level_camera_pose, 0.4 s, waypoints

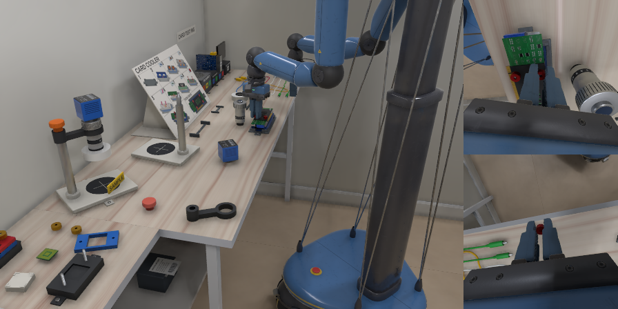R 263 589 1756, 0 100 0, -29 0 -96, 12. L 82 584 1490, 0 100 0, -84 0 54, 12. Base. Camera 646, -1 45 89, 100 2 0
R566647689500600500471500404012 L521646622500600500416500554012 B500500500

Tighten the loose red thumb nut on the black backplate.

R566647689500600500471500404000 L521646623500600500489500599000
